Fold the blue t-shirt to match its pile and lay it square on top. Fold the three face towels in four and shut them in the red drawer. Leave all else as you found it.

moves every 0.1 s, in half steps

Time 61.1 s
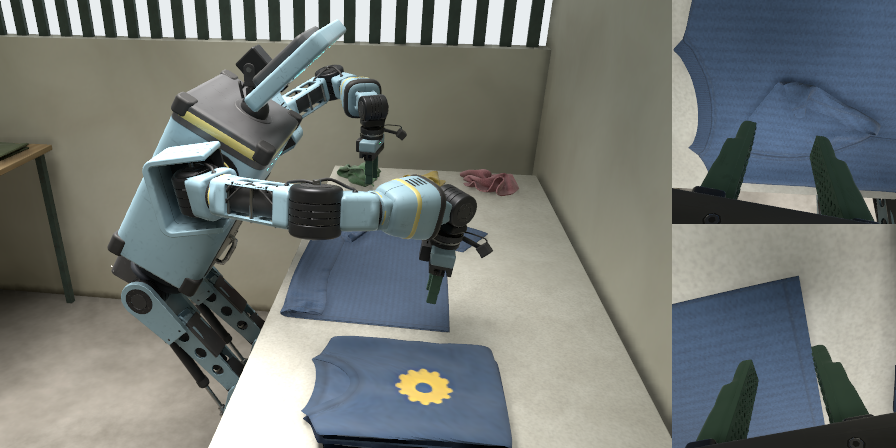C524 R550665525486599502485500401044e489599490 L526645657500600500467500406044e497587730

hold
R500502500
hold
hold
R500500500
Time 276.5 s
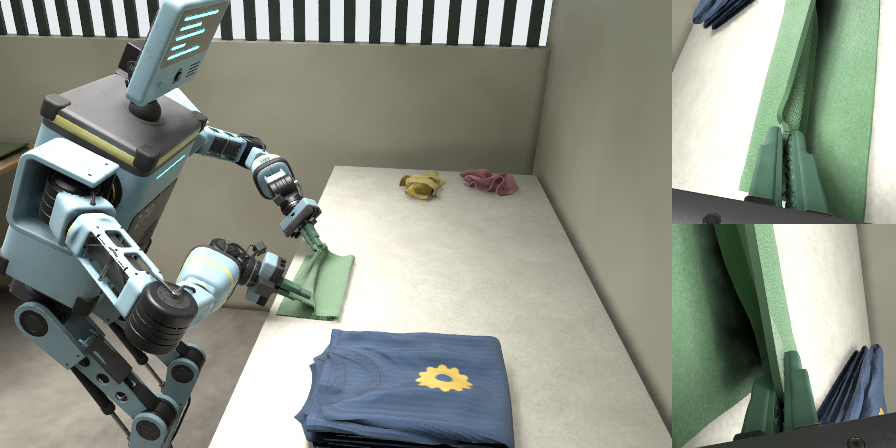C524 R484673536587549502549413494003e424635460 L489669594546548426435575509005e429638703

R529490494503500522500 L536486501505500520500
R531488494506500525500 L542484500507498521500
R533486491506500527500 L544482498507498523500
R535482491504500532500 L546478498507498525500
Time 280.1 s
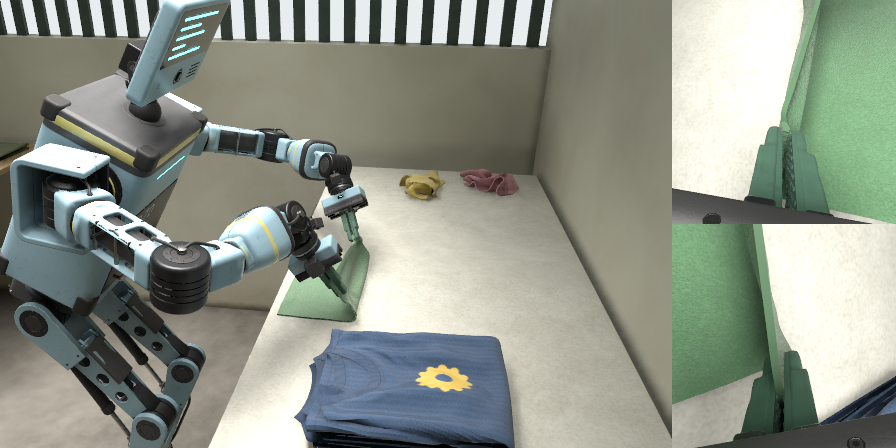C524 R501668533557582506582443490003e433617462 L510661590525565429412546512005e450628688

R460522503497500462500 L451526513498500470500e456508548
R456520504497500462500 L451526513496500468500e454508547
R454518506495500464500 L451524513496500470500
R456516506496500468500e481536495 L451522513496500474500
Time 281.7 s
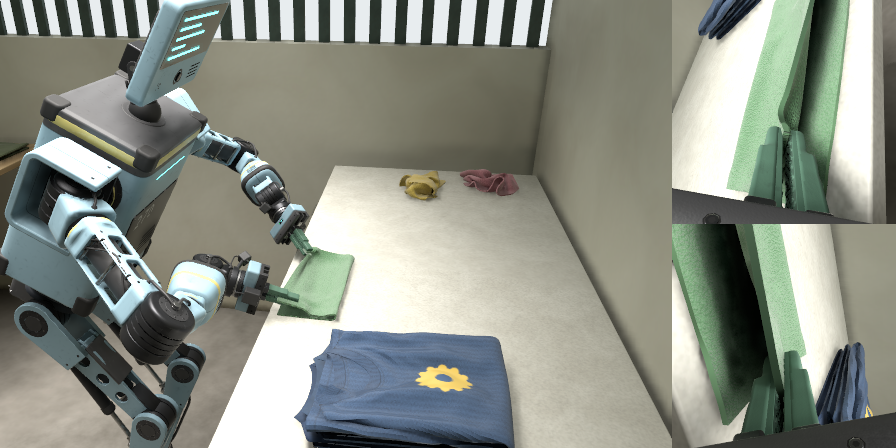C524 R476676537594534501534406496003e421641461 L482673595551541425444583508005e422642706

hold
hold
R502502498500500498500 L508504501
R504504497 L514506500
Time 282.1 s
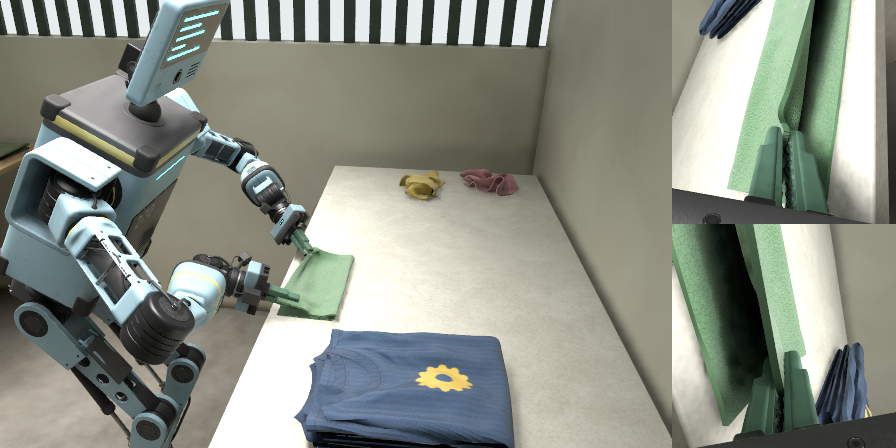C524 R477676537594534501534406496003e421641461 L483673595551541425445583507005e422642705

R506506497499500496500 L518508502
R506506497 L518508502
R504506497499500496500 L518508502
R504506497 L518506502
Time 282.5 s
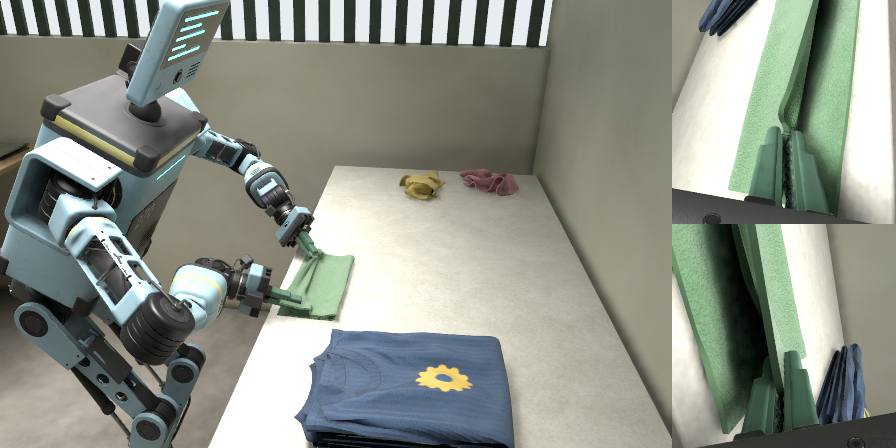C524 R478677537595531501531405497003e421641461 L486675594551541425445583507005e424642704

L512504502
hold
hold
R498498498502500500517 L503500504502498500517
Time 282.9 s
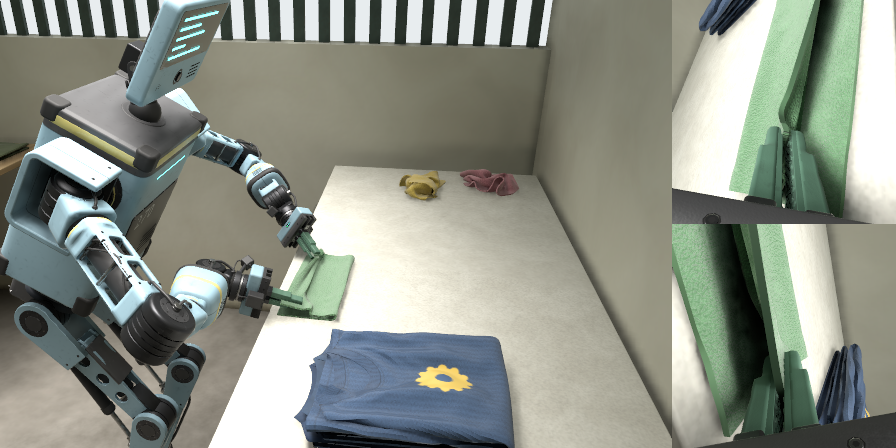C524 R478677537595531501531405497003e421642461 L487675594551541425445583507005e424643703

R498494498 L503498504
R498494498 L502494502
R500494500e504492501 L500494500
hold
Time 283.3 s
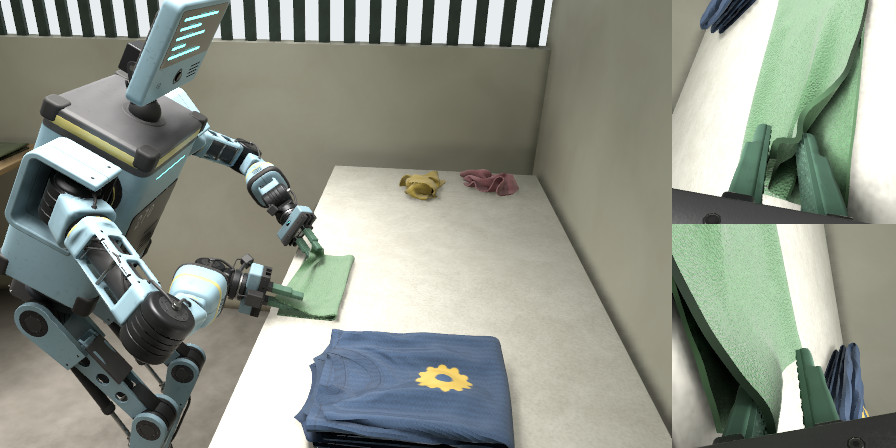C524 R478676537595531501531405496020e421641461 L487674595552542425445583508022e425642704

hold
R498500500
hold
hold
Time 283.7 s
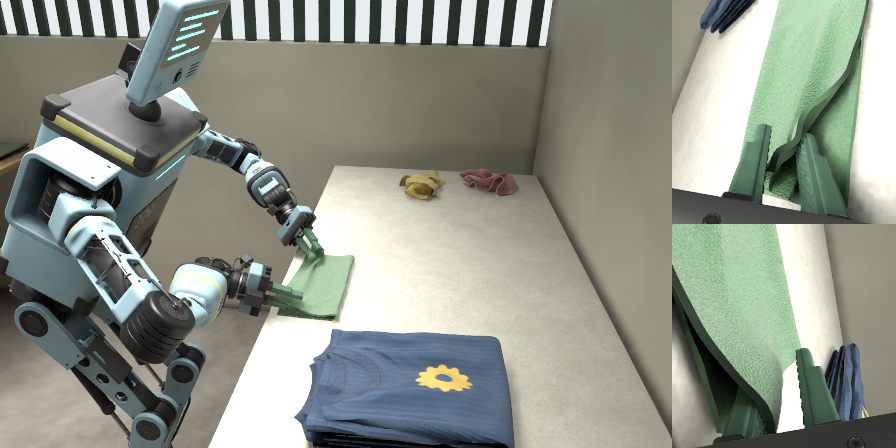C524 R478676537595531501531405496020e421640461 L487674595552542426445583508022e424642704

R494498501 L492498501
R486496500 L484496502
R479496497 L476496505
R475494495 L471498508
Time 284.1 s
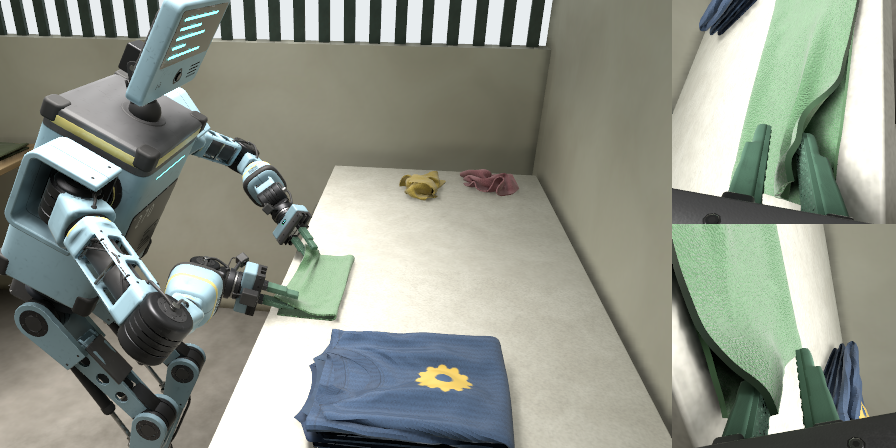C524 R475675536595531501531405496020e421641460 L483673596552542426445583508022e423642705

R469494496 L465498509
R467494492 L463498511
R468494490 L466498515
R474492487 L470500514
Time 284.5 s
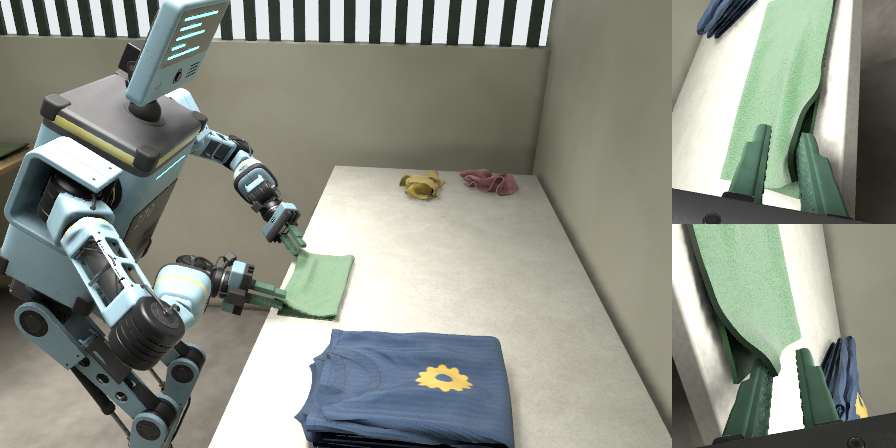C524 R469673535595531501531405496020e417642458 L476673598552542426445583508022e417641708

R478496489e491496491 L475500511
R483498490e495496495 L481500509
R491498495 L491500505
hold
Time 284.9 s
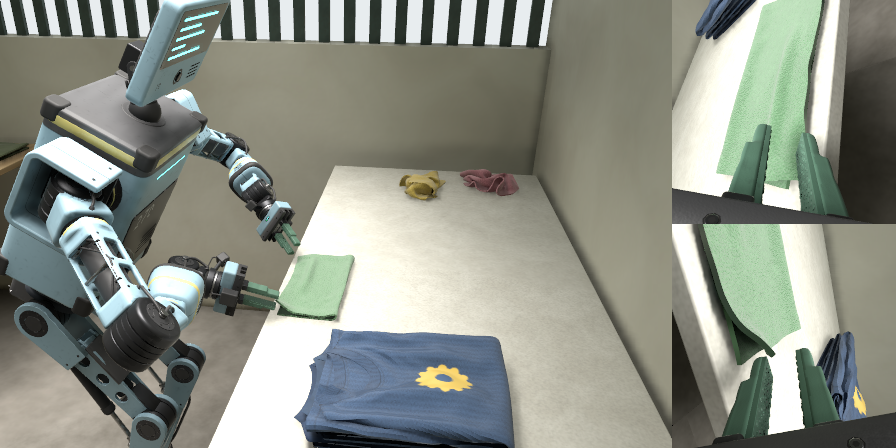C524 R465673533595531501531405496020e416641456 L472673600552542426445583508022e414639710

L500500500
hold
R500500498 L500498500500500500540
R496500482 L502488498500500500540
R493500467 L505476495500500500537
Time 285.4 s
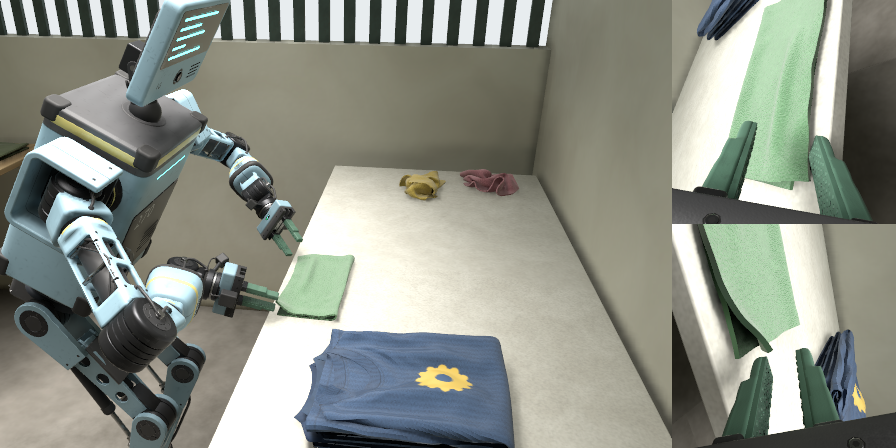C524 R464673530595531501531405496020e415640455 L472671600552542425445583508050e414639710

R493500461 L505474493
R493498467 L505478493500498502500
R495500476 L505484493499494506500
R498500484500498500500 L507488493497490510500
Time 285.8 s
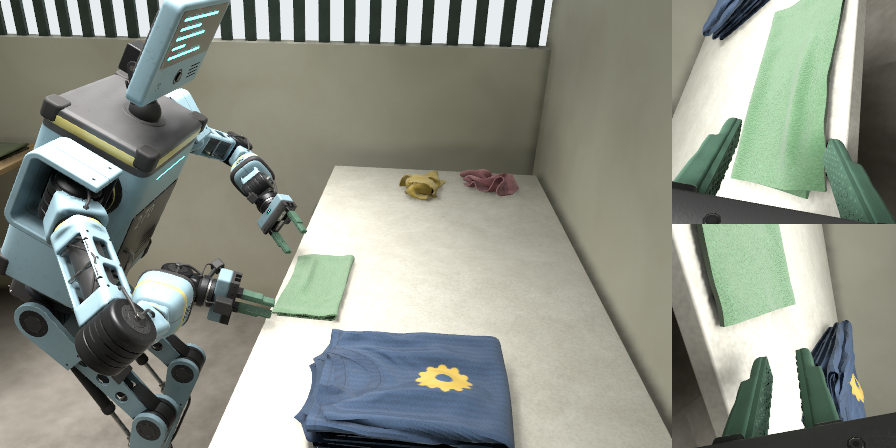C524 R463673524595531502531405496020e408637448 L474667598553543427442581506066e417638710

R498500486 L505490491498488512500
R498500486502496498500e486482486 L505490491500486514500
R498500486 L505490491500486516500
R498500486500496500500 L507490491500484516500
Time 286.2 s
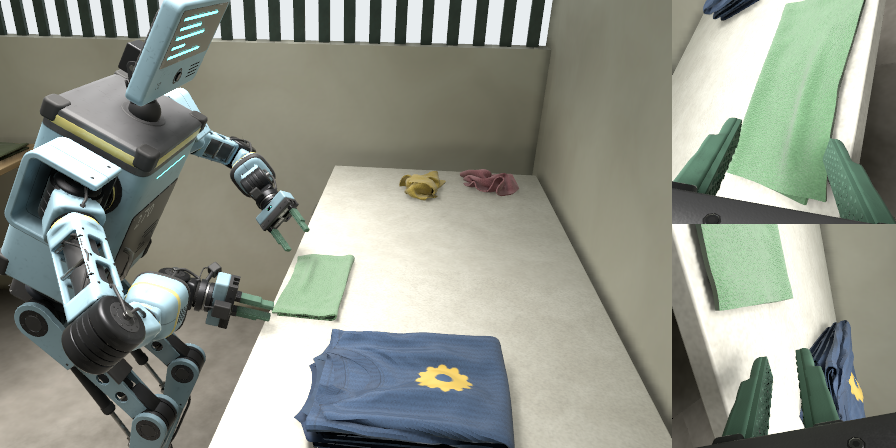C524 R463673521595530504530405496020e405633445 L475665596555549432433574499066e420641707

R498500486500496500500 L507490489498482516500
R498498486502496500500 L504490487498482518500
R500498486502496500500 L504490485499482520500
R500500488502496500500 L506490485499480520500e535518463
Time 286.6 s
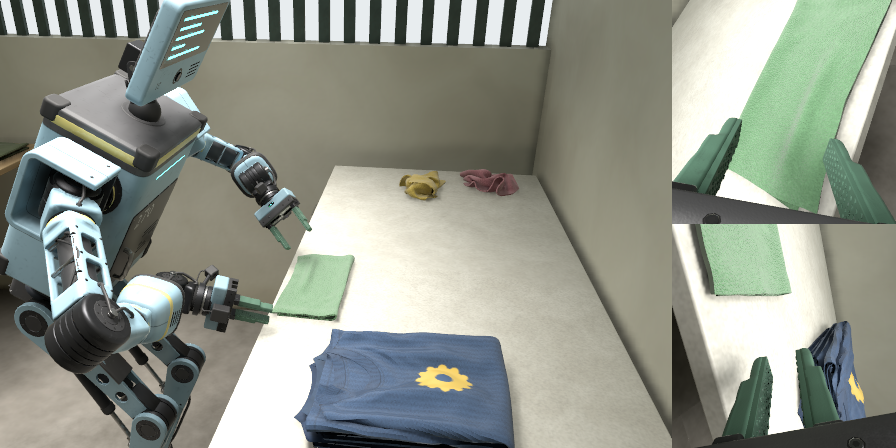C524 R463672518595530507530405496020e400630442 L476663593556556439424564488066e425646700

R500500488502494500500 L506492483499478522500
R499500490502494500500 L504492483499478522500
R499500490502494500500 L503492481499478524500
R501498490502494500500 L505492479499476524500
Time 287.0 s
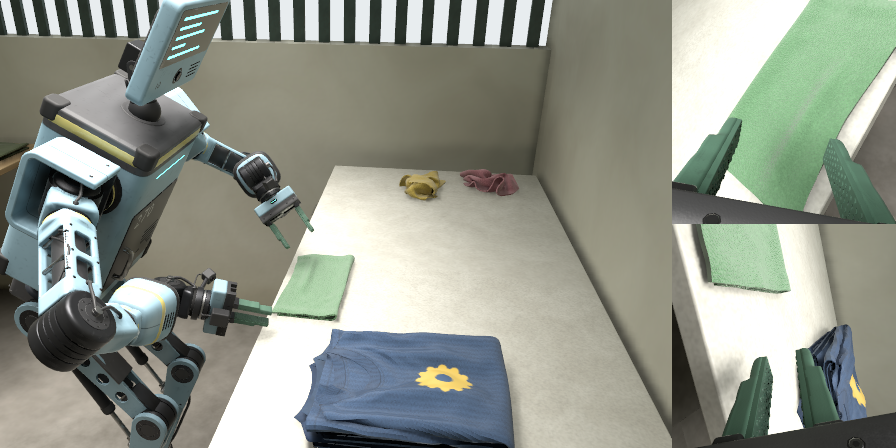C524 R462672516595530511530405496020e396627439 L476661590555564447417551476066e433651691

R501498490502494500500 L503494477500474526500
R501500490502494500500 L501496476498474527500
R501500492502494500500 L502496473498474527500
R501498492502494500500 L502498471500474528500
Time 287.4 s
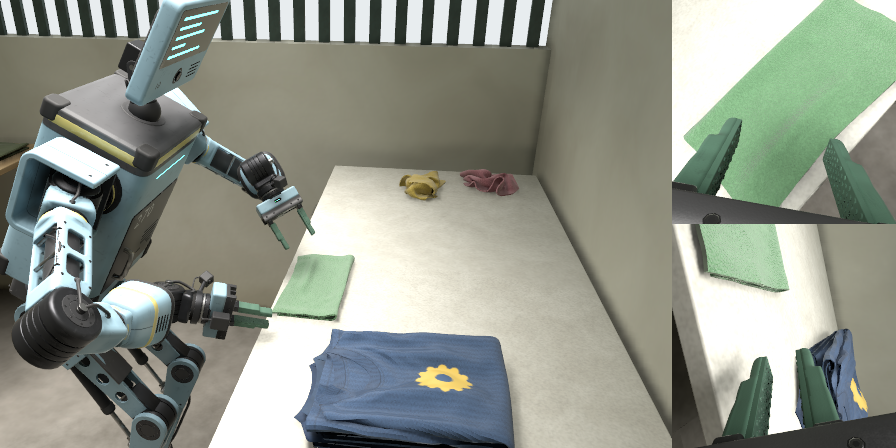C524 R463672514594529517530405496020e392625437 L477660584550576457415532457066e442655676

R501498490502494500500 L502498469500474528500
R500500488502494500500 L504498469498474529500
R498500488502494500500 L504500467498474527500e527500434
R498498486502494500500 L503504465502474526500e532486441
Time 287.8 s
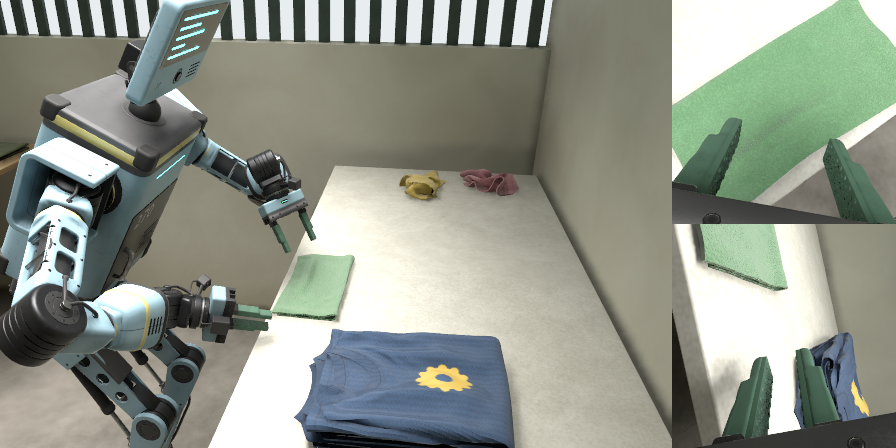C524 R463672511593529521530405496020e387622435 L477660577540585466421514441066e448656661

R498498484500494500500 L503506463505472522500e541466446
R500498484502494500500 L505506463509470519500e544456450
R500500484502496500500 L505508461508470517500e539458444
R500500484502496500500 L504510459508470517500e530464441
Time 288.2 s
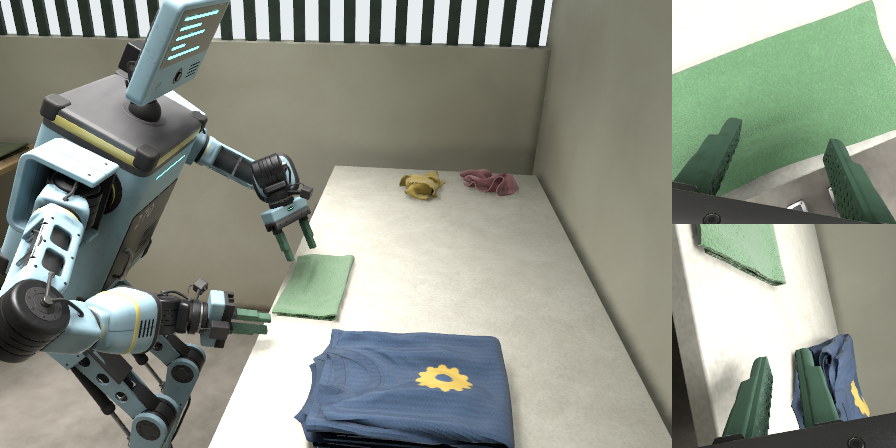C524 R462672508593528525530405496020e382619434 L479662569534592479434507425066e457648649

R498498484502496500500 L504512459508472517500e524466440
R498498484502496500500 L504512457508474515500e520466443
R498500486500494500500 L504516457508474513500e516468443
R498500488 L504516457508476513500e512468444
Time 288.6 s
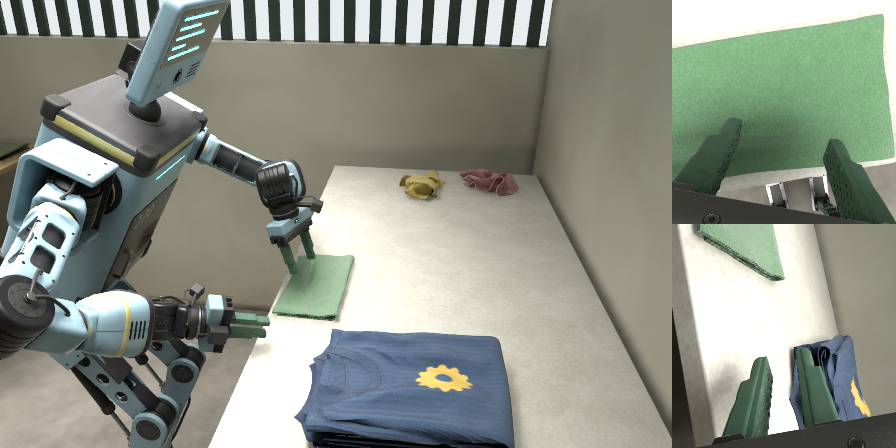C524 R462672505592528528530405496020e377617433 L479665560527596490449506414066e461641636

R500498488502496500500 L504516457508478513500e509468446
R500500488502496500500 L504516459508478511500e507468449
R498500488 L503516461506480511500e506468453
R498498488500498500500 L503516461506482511500e504468455
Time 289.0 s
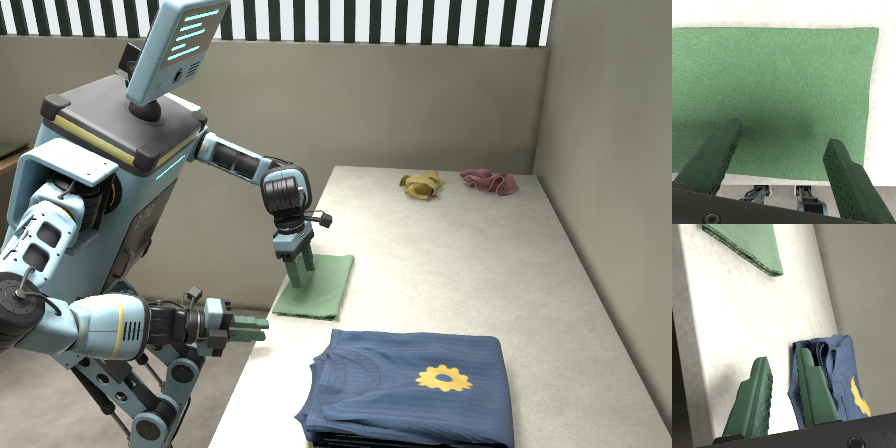C524 R462672502591528530530405496020e374615432 L480668551518598500463507407066e463634625

R499498490502496500500 L503514463505482509500e502468455
R499500490502496500500 L503514465505484509500e498472458
R499500492 L504512467503484508500e492482459
R501500492500498500500 L504514469503486508500
